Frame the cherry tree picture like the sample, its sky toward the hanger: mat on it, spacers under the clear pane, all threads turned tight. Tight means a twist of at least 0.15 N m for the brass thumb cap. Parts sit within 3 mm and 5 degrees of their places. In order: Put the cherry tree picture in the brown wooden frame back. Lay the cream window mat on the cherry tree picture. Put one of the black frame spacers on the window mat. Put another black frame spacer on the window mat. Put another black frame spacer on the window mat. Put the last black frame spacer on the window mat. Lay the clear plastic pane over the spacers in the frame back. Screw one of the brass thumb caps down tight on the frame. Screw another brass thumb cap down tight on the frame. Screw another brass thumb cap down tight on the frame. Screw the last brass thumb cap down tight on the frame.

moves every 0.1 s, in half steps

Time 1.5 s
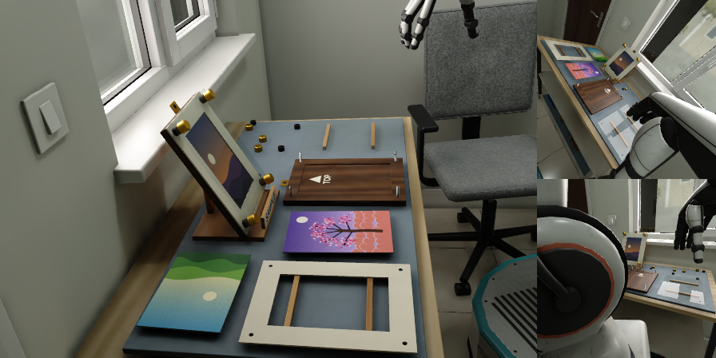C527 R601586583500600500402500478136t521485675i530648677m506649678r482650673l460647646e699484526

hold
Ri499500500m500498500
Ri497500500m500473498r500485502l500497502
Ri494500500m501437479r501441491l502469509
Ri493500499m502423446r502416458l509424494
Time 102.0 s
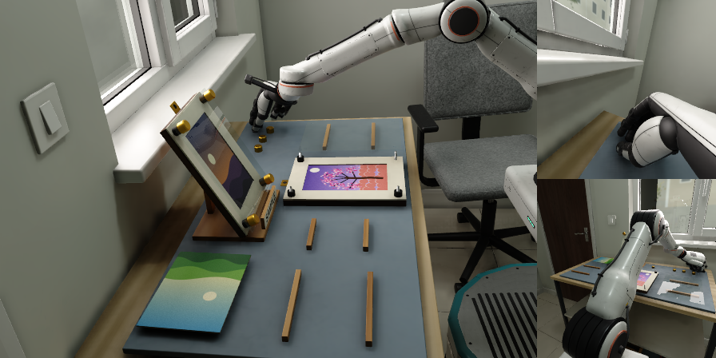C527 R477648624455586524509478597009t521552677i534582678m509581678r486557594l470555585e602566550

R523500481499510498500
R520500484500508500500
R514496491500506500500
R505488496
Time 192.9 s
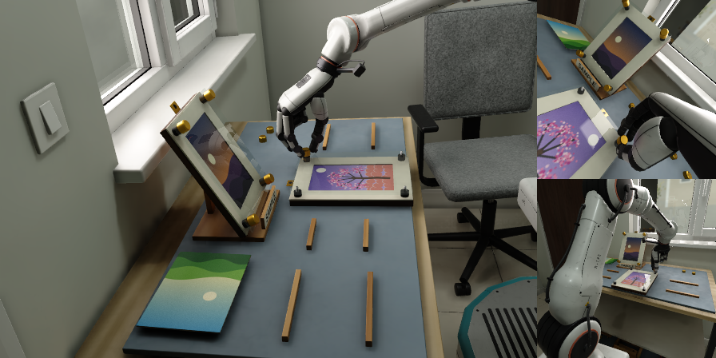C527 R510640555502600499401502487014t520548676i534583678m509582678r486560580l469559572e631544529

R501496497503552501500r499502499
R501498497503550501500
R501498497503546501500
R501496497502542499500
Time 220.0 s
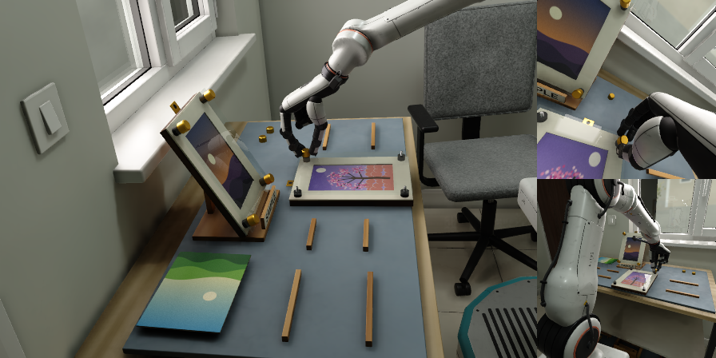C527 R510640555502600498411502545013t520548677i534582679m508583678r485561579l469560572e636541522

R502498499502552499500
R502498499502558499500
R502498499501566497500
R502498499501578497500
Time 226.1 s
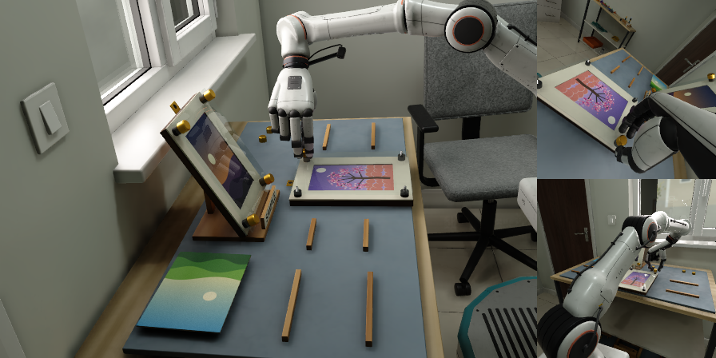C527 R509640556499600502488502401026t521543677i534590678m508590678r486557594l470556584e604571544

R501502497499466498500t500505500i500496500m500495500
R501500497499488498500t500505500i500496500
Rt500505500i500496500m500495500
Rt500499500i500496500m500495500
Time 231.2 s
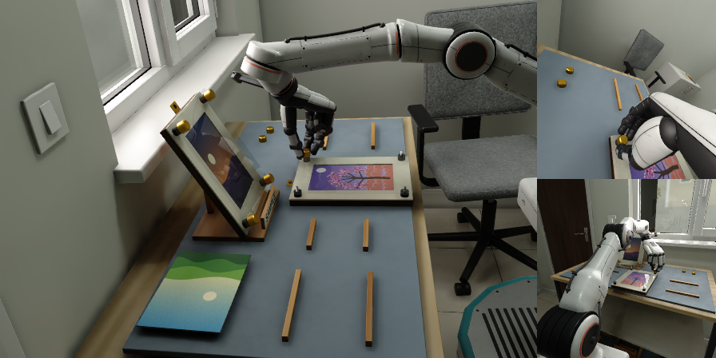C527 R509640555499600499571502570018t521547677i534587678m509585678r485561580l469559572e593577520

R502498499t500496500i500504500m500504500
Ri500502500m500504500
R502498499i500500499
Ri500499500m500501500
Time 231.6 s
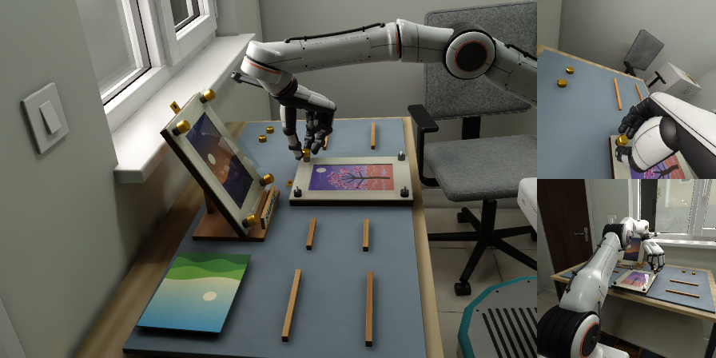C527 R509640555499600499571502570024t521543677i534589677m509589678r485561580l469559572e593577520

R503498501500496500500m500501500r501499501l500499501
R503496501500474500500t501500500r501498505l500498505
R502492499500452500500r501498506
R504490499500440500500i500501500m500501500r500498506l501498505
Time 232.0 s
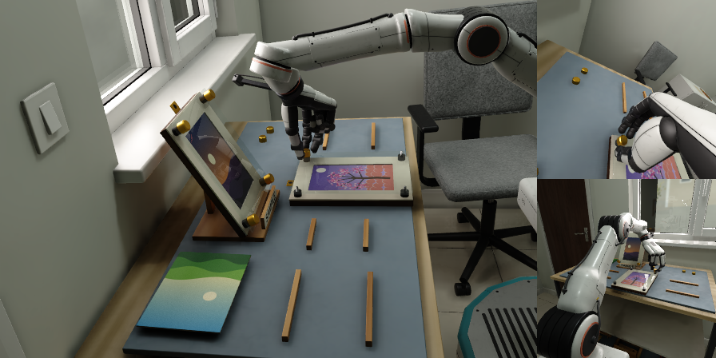C527 R509640555500600499553501585025t521543677i534589678m509589678r486559585l468557577e598570519

R504494499500432500500r499498506l501499505
R504496499501426502500r499499506l501499505
R502496499501420502500r500499504l501499504
R502496499501414502500i499500500r500500503l501500502
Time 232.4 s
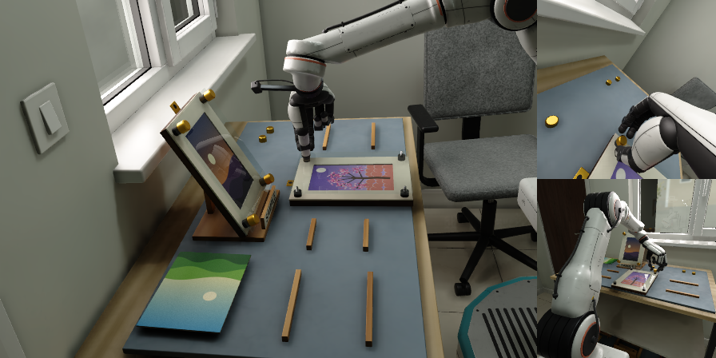C527 R509639555502600498497502600025t521543677i534590678m509590678r486557591l469556583e613554517

R502496499499410503500r500500502l501500502
R504496501499410504500r500500502
R504496501499412504500
R504496501499422504500
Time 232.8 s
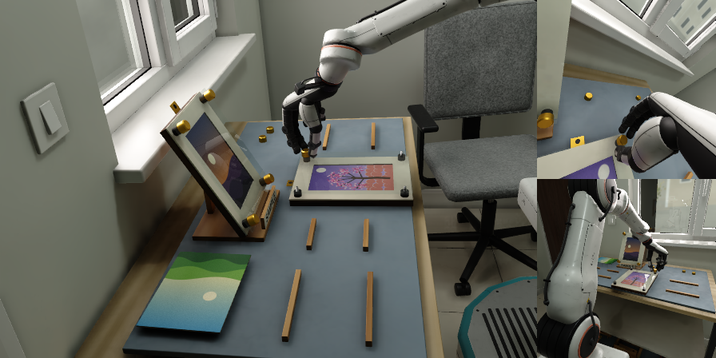C527 R510639555503600499436503577025t521543677i533590678m509590678r486557594l470556584e630544519

R503496501499434503500
R503496501499440503500
R501496502499448503500
R501496504499454503500
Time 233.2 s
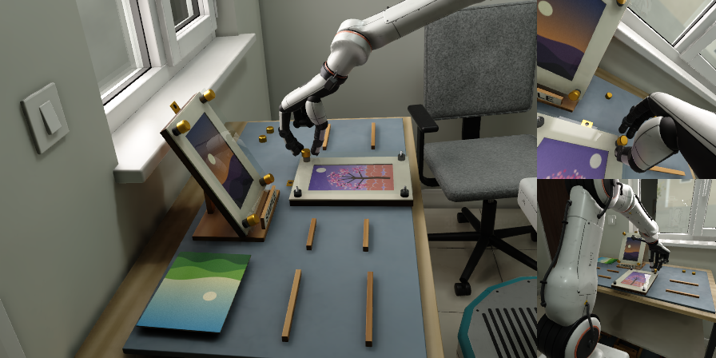C527 R510639555503600500410503543025t521543677i533590678m509590678r486557594l470556584e635541521

R501496504499456503500
R503496503499454503500
R503498503499454503500
R501498502499456503500
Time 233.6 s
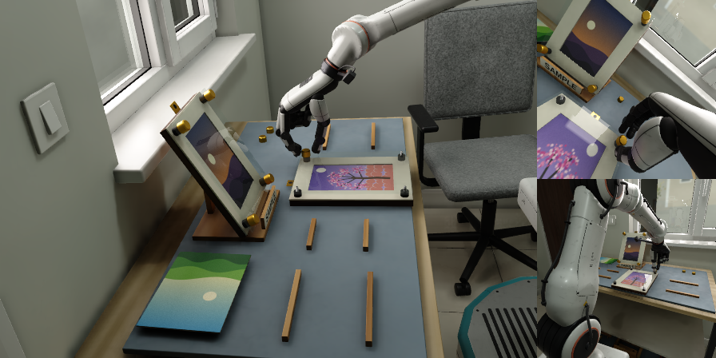C527 R510639555502600501401502511025t521543677i533590678m509590678r486557594l470556584e636542525

R500498500498454501500
R500498500498452501500
R501498502498446501500
R503498501498440501500
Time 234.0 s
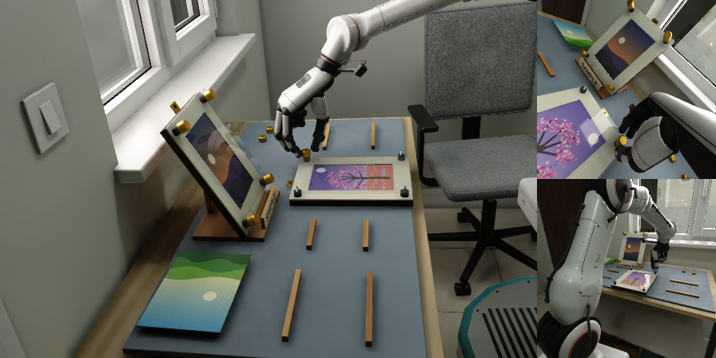C527 R510639555502600502404502472025t521543677i533590678m509590678r486557594l470556584e631544529

R501498502498434501500
R500498500497426499500
R500498500497420499500
R500500500497418499500
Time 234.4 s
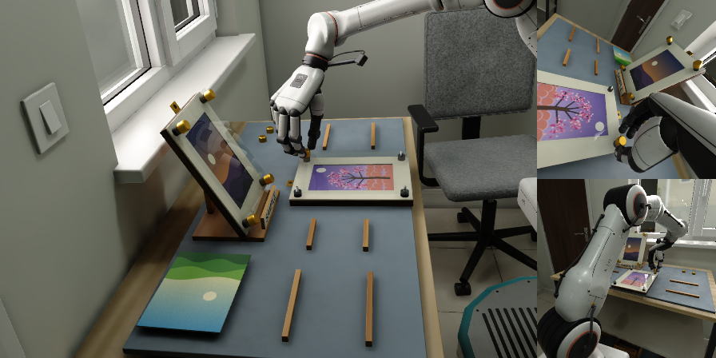C527 R509639555500600503434502425025t521543677i533590678m509590678r486557594l470556584e621552537

R502500499497418499500
R503500501497422497500
R502502499499430496500
R502504499499436496500t500501500
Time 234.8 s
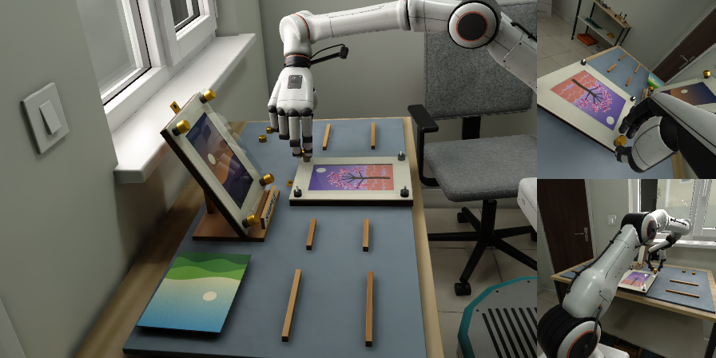C527 R509639556499600502484502401025t521543677i533590678m509590678r486557594l470556584e606568544

R501504497499454496500t500505500i500496500m500495500
hold
Rt500505500i500496500m500495500
R504498499499500498500t500500499i500496500m500495500
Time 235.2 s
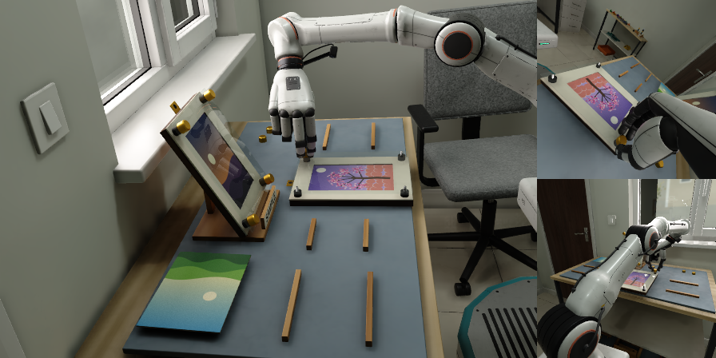C527 R509640556500600502498502400017t521547677i533586678m509585678r486557594l470556584e599578545

Ri500495500m500495500
Ri501500500m500495500
Rt501508499i500498499m500498499
Rt502519495i499494497m500495496r500501496l500500497
Rt502522494i498491497m500493496r500500496l501500496
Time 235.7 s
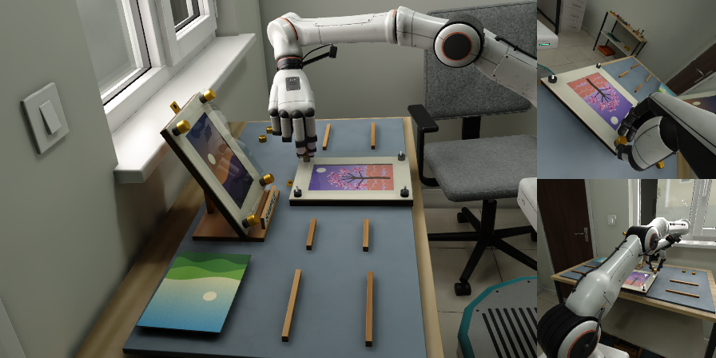C527 R509640555500600502498502400014t521548676i534584678m509582678r486557593l470556584e599579545

Rr500500496l501501496
R501500497500502500500t502522493i498490497m499491496r500500496l501501496
R501502497500506500500t503524492i498489496m499489495r500500496
R502504499500522500500t503527490i498487495m499488494r500501496l500501497
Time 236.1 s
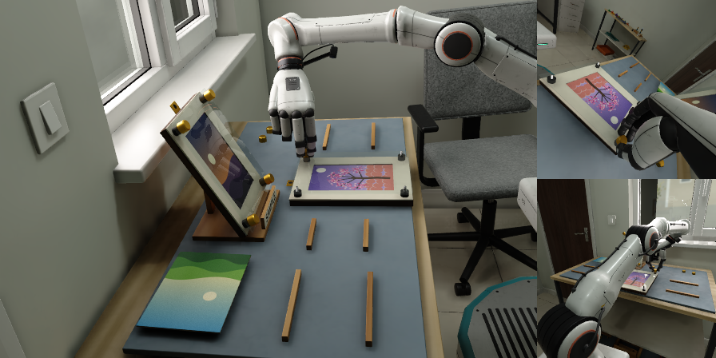C527 R509640556500600502496502400012t521549676i534583678m508581677r486557587l470557578e599578545

R502506499500544500500r500501496l500501497
R502506499501562502500i497488496r500501496l500501497
R502506499501572502500m500490495r499501496l500501497
R503506497501578502500
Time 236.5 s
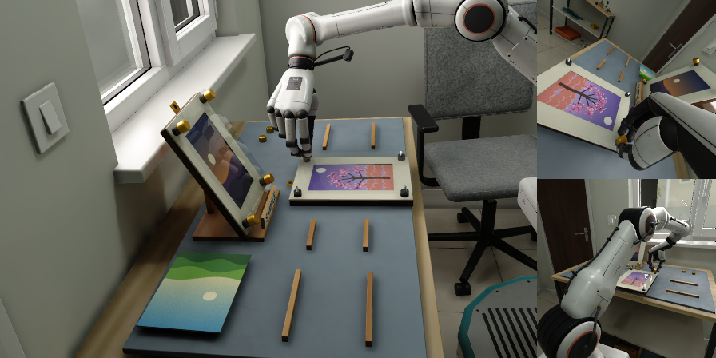C527 R509640556502600502455502410011t520549676i534583677m508581676r486558582l469558575e610563542

R503506497501584504500m500490496r499502498l500501498
R504506499501586504500
R504506499501582504500
R501506497501574504500r500502498
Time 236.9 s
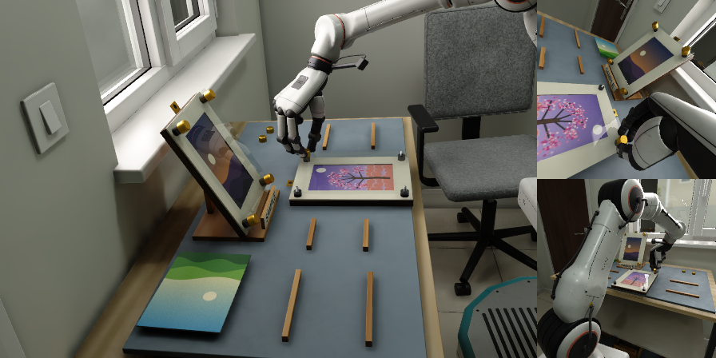C527 R510640556503600500412502453011t520549676i534583677m509581677r485560580l469559573e625548534

R501506497501566502500
R501506497503560501500
R501506497503554501500
R501506497503548501500
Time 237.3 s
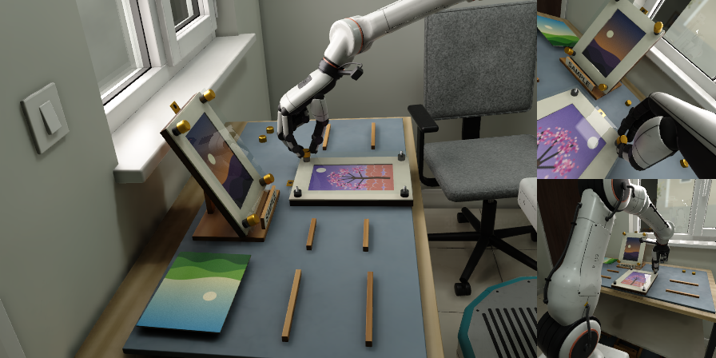C527 R510640556502600499400502498011t520549676i534583677m509581677r486561579l469559572e633543527

R501506497503544501500
R501506497502542499500
R501506497502542499500
R501506497502542499500
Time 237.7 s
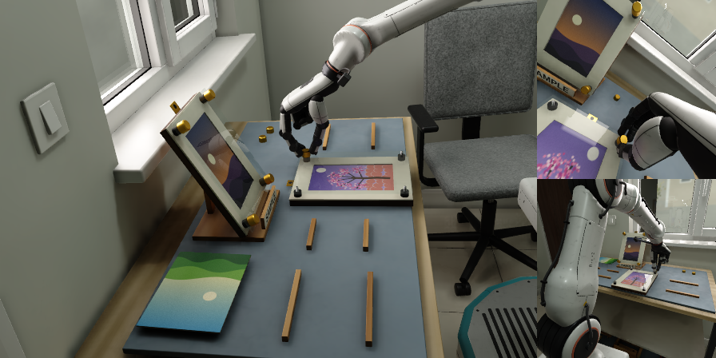C527 R510640555502600499405502530011t520549676i534583677m509581677r486561579l469559572e636541523

R501506497502542499500
R501506497502546499500t506526490
R501506497501550497500
R499506498501558497500
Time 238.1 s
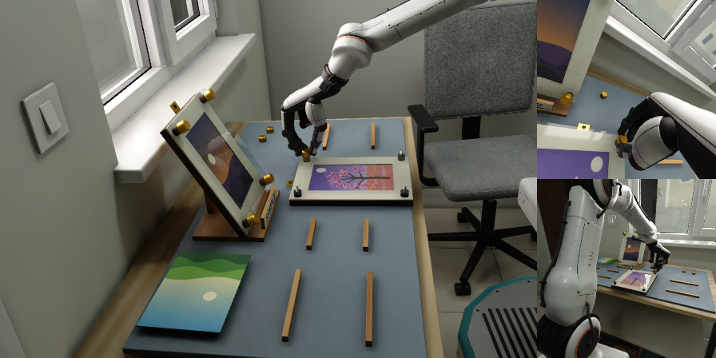C527 R510640555501600498421502561011t520550676i534583678m509581677r486561579l469559572e635541521

R499506498502570499500
R499506498502580499500
R499506498501588497500
R499506498501588497500
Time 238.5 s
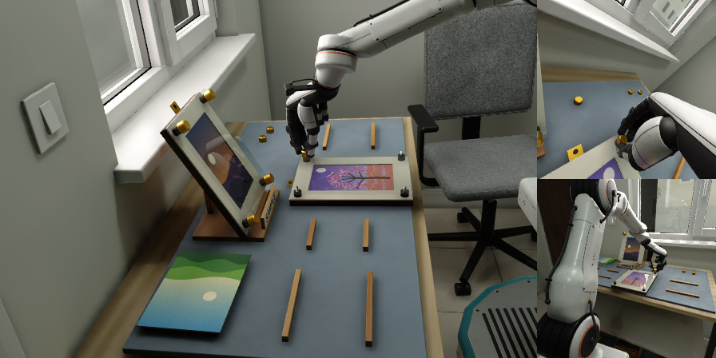C527 R510640555500600498467502594011t520550676i534583678m509581677r486561579l469559572e625546518

R499506498501588497500
R499506498499586496500
R500506500499582496500
R500506500499578498500
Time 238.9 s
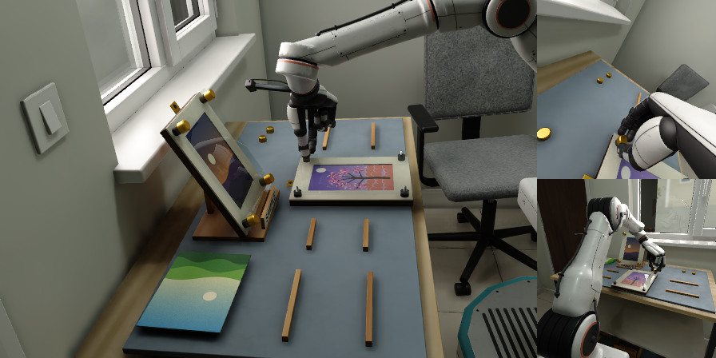C527 R510640555499600499530502595011t519550675i534583678m509582677r486561579l469559572e608559517

R500506500499570498500
R503506501499564498500
R502506499497548499500t509525491i497487495m499487494
R502506499497526499500
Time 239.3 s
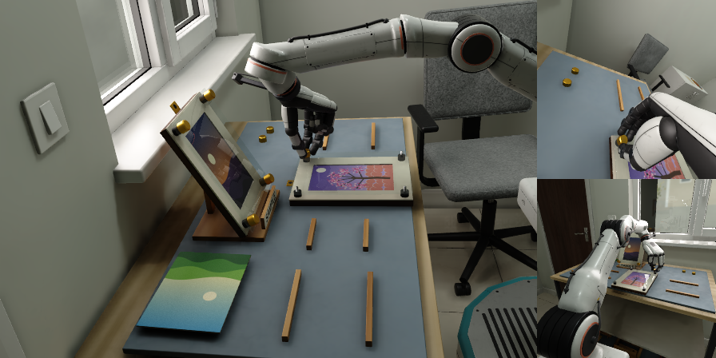C527 R509640555498600500569502572011t516551675i534583678m509582677r486561579l469559572e595575519

Rt512525492
hold
hold
R502502499
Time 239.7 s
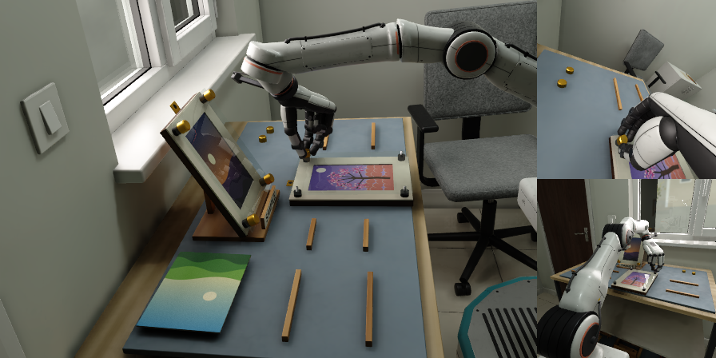C527 R509640555498600499571502570010t516551675i534583677m508582677r486561579l469559572e593577520

R502498499t510519494i498490496m500491496
Rt503506499i499496499m500497499
Rt500499500i499500500m500501500
Rt500498500i499501500
Rt500498500i500501500m500501500
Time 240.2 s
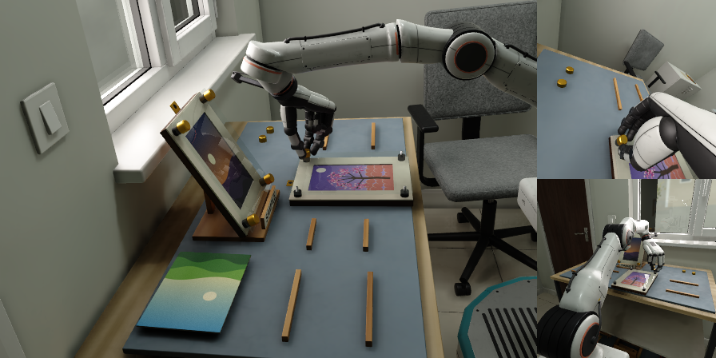C527 R509640555499600499572502570015t516548676i534586678m508584678r486561579l469559572e593577520

Rt500498500i500502500m500502500
Rt500496500i500503500m500504500
Ri500504499m500504499
hold
Rt502499500i500501500m500502500r500499502l500499502
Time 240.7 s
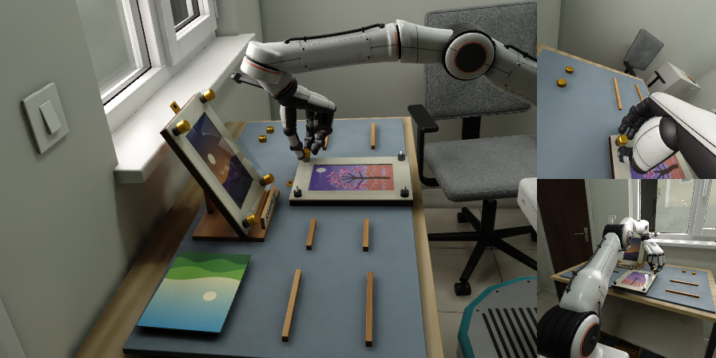C527 R509640555499600499572502570023t516545676i534589677m508588677r486561579l469559572e593577520

R503498501500496500500t504499501r500497509l500499505
R503496501500476500500t504499501m501502501r500498506l500498504
R503492501500456500500t503499501r500496506l501498507
R504494499500442500500r500497505l501498506
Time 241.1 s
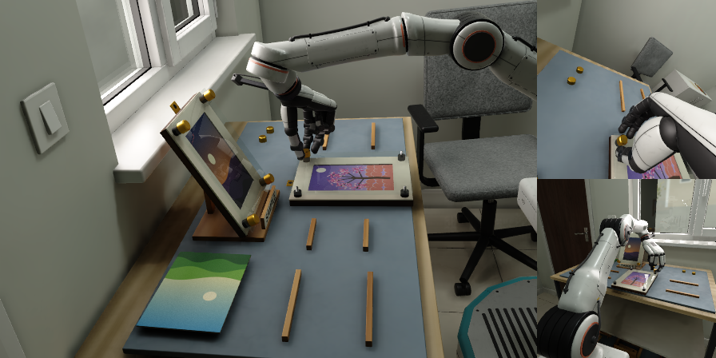C527 R509640555500600498559501581025t520543677i534589678m509590678r486558586l469557578e598570519

R502498499501436502500l501500504
R502500499501432502500t501500500i499501500r500500503l501500502
R504500499501434502500t501503500i499498500m500498500r500501504l501499503
R504498499501456502500t501506500i500496500m500495500
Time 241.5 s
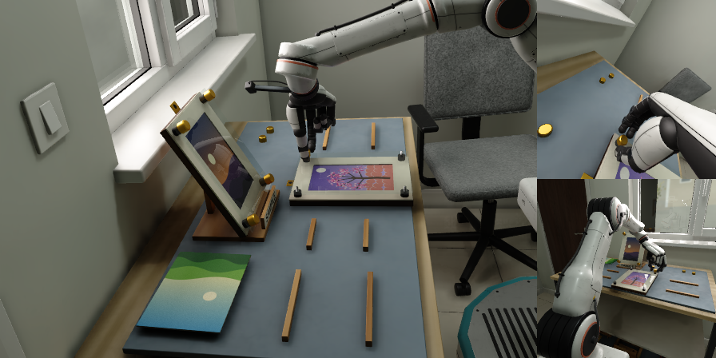C527 R510640555501600498513502599025t521544677i534590678m509590678r486556592l470556583e611555517

Rt500505500r500501502
Rt500505500i500496500m500495500
Rt500500499i500501500m500495500
Rt500501499i499500500m500499500
R502500499t501512497i499495499m500496498r500501498l500501498
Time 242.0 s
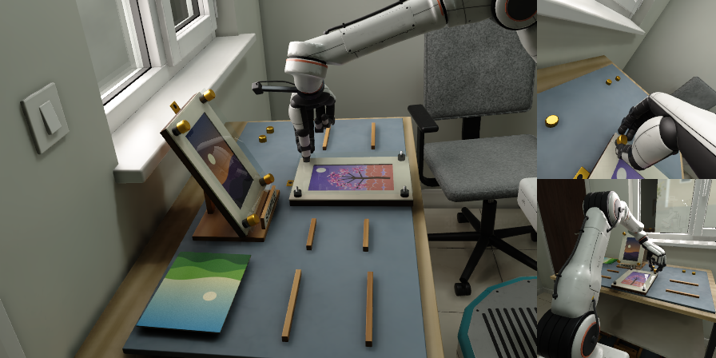C527 R510640555500600498507502600017t521547676i534587678m509584678r486557594l470555585e614554517

Rt502521494i498491497m499493496r500500496l501500496
Rt502517495r500500496l501501496
R501502502500504500500t502518494i499491497m499492496r500500496l501501496
R501502502500510500500t502519494i499491497m500492496r500500496l501501496
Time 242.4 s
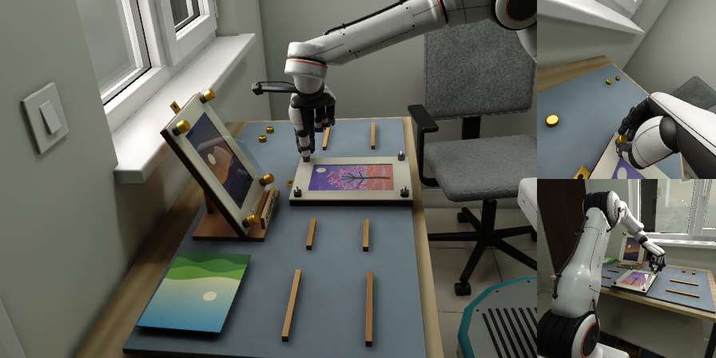C527 R510640555500600499508501600013t521550676i533585677m508583677r486557589l470556580e613554517

R501504502498524501500t502520493i499490497m500491496r500500496
R501506502498538501500t503523492i498489497m500490496r500501496l500501497
R503506501500548500500t504526490i497488496m500489495r500501496l500501497
R502506499499550498500t506526490r500501496l500501497
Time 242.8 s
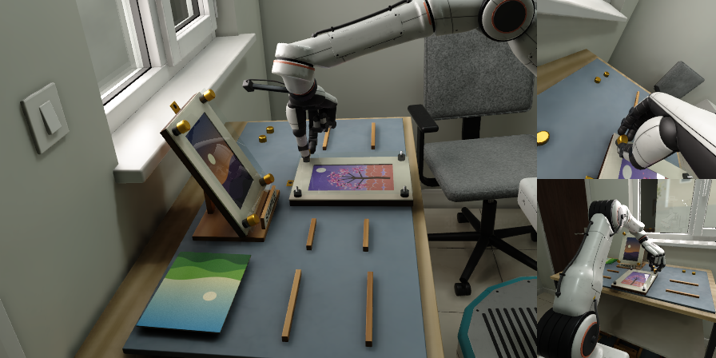C527 R509640555499600499532502595012t518551676i534584677m509583677r486558584l470558576e607560517

R503506501499552498500r499501496l500501497
R503506501497550499500t509525491m499487494
R504506501497546499500
R504506501497538499500t512526491r500502499l500501499
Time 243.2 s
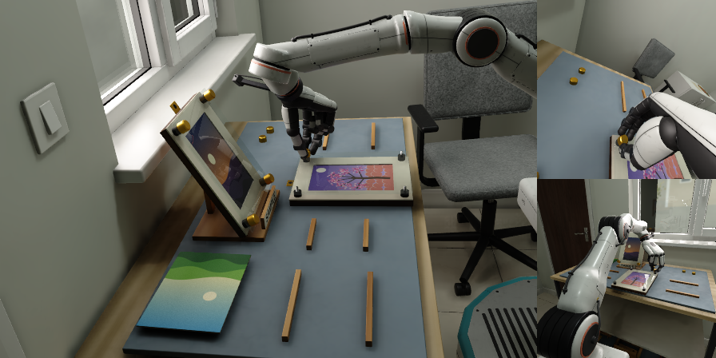C527 R509640555498600500564501577011t515551675i534583677m509584677r486558581l469559573e596572519

R503506501497524499500
R503506501497510499500t514526491m499488495r500502499
hold
Rt516526491r499501499
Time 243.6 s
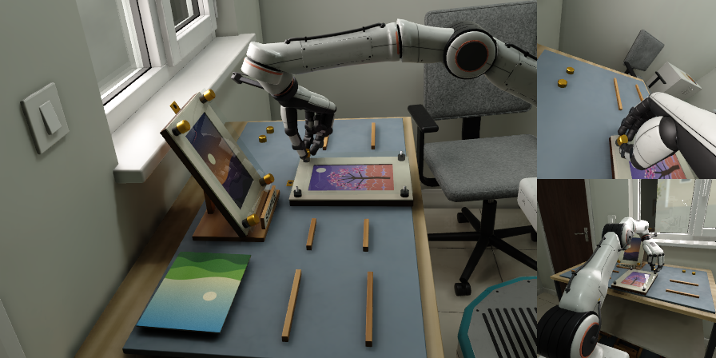C527 R509640555499600500571501570010t514552675i534583677m508583677r486560580l469560573e593577520

Rt512520494i498492497m500492496
R502502499t504507498i499497499m500497499r500500499
R502498499t500499500i500501500m500501500r501500500
R504496501t500498500i500501500m500501500
R504496501t500498500i500501500m500502500
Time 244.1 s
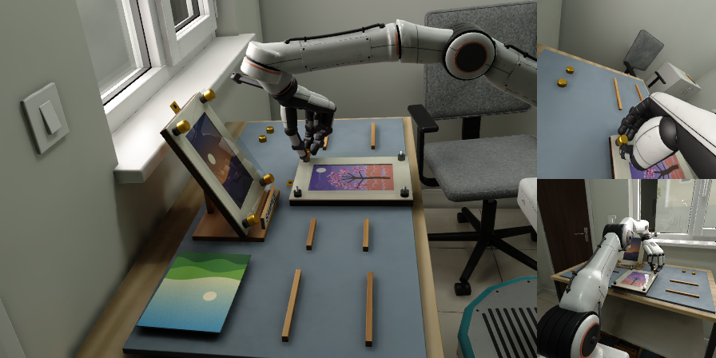C527 R509640555499600499571502570014t514550675i534586677m509584677r486560580l469560572e593577520

Rt500498500i500502500m500502500
Rt502494500i500504500m500505500r499499502l500499502
Rt504494500i499506500r500496504
Rt505495501m500503501r500498508l501497507
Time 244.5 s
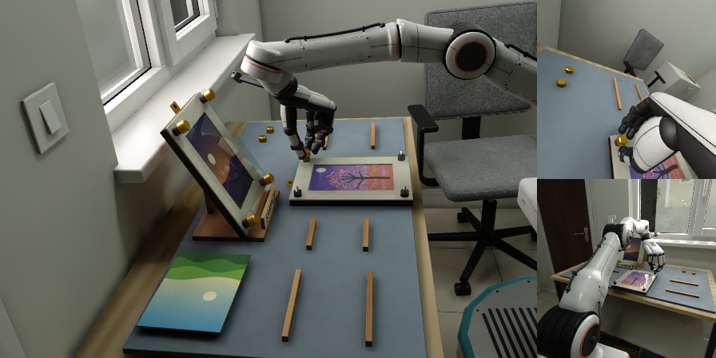C527 R509640555499600499572502570024t516544675i534590677m509589677r486559582l469559574e593577520

Rt505498501i500501501m500502501r500499506l501498504
Rr500500504l501498507
Rr499500503l501499506
Rt501500500
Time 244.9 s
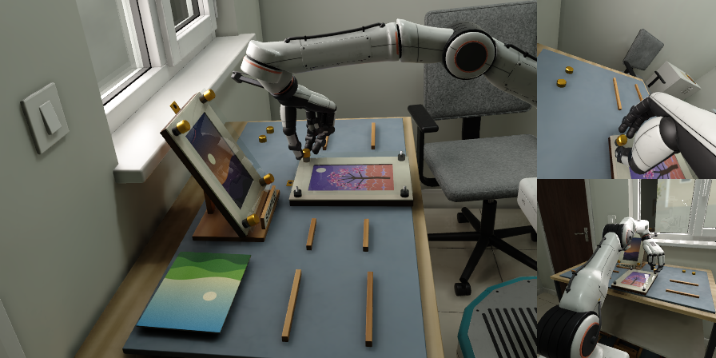C527 R509640555499600499572502570027t520542676i534591678m509591678r486557589l470556582e593577520

Rr500500503
Rr500500503
Rr500500503l500500501
R503498501
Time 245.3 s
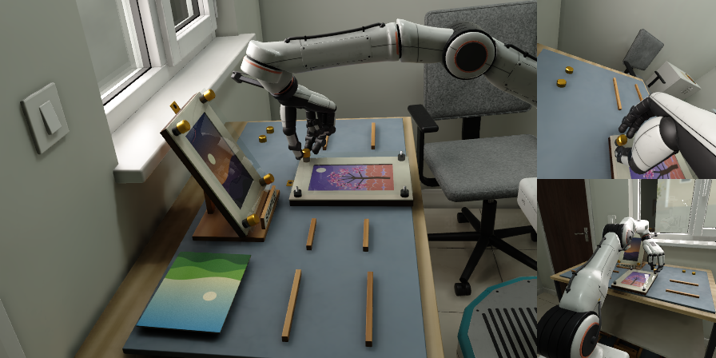C527 R509640555499600499572502570027t521542676i534591678m509591678r486557593l470556585e593577520

hold
Rr500500501
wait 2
R503486501t500499500i500501500m500501500
R503472501t500497500i500503500m500503500
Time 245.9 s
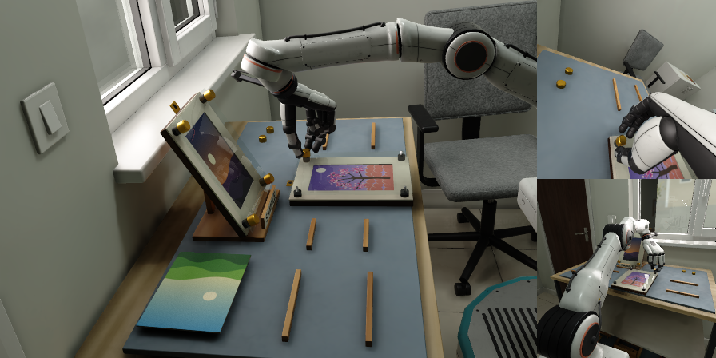C527 R510638555499600499572502570028t521542676i534591678m509591678r486557594l470556585e593577520

R502468499t500496500m500504500
R502472499500496500500m500502500
R503480501500486500500i500502500m500502500
R503484501500474500500
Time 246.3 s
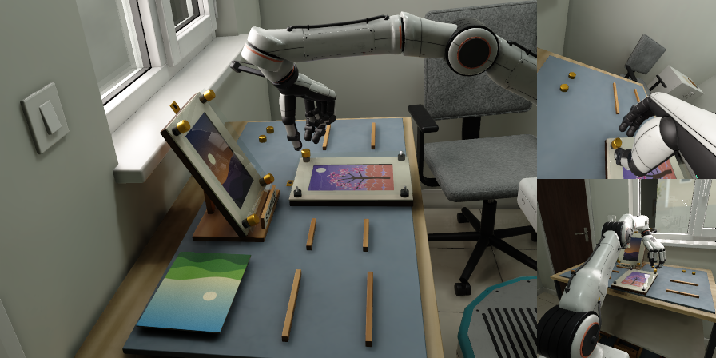C527 R510633555499600499566502575035t521538676i534594678m509595678r486557594l470556585e594575520

R503490501500460500500
R502494499500448500500
R497496499501438502500
R489498498501432502500
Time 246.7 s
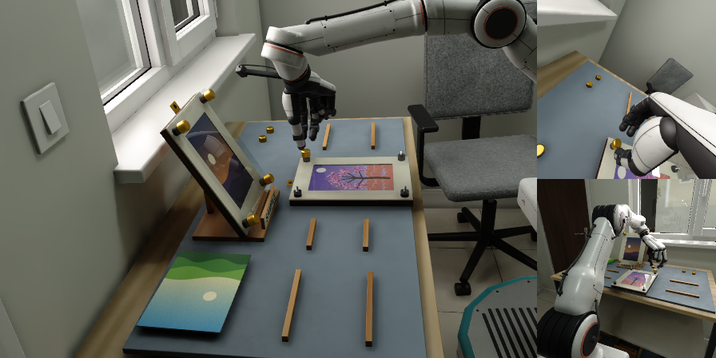C527 R509632555501600498531502595036t521538676i534595678m509595678r486557594l470556585e605562517

R477498495501428502500
R464496494501426504500
R454496495501426504500
R447496495499426503500
